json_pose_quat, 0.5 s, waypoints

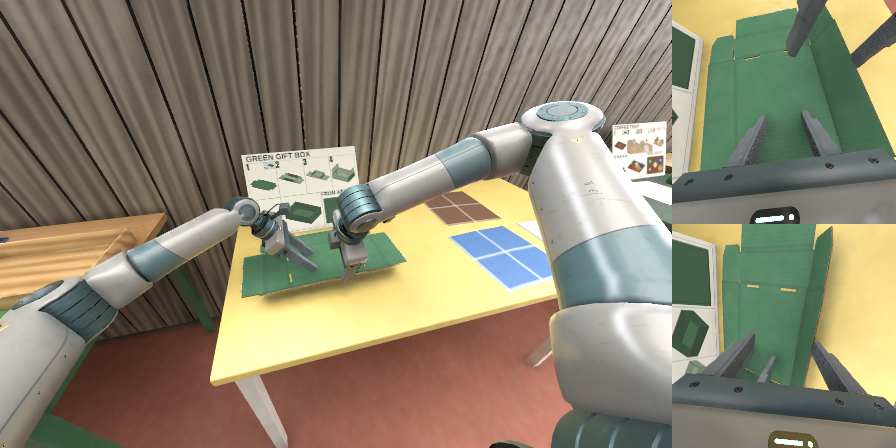R 570 -175 75, 44 -1 -90, -90 4 -44, 100. L 654 -103 19, -3 -61 -79, -100 6 -1, 59. Base. Head -17 35. Camera 136 -27 520, 78 -24 -58, -30 -95 0
{"right": {"position": [0.570, -0.175, 0.075], "rotation": [0.157, -0.675, 0.703, -0.159], "gripper": 0.100}, "left": {"position": [0.654, -0.103, 0.019], "rotation": [0.233, 0.650, -0.688, 0.223], "gripper": 0.059}, "base": [0.000, 0.000, 0.000], "head": [-0.304, 0.612]}

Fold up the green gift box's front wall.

{"right": {"position": [0.612, -0.177, 0.076], "rotation": [0.093, -0.685, 0.717, -0.094], "gripper": 0.099}, "left": {"position": [0.650, -0.103, 0.005], "rotation": [0.229, 0.649, -0.693, 0.216], "gripper": 0.060}}
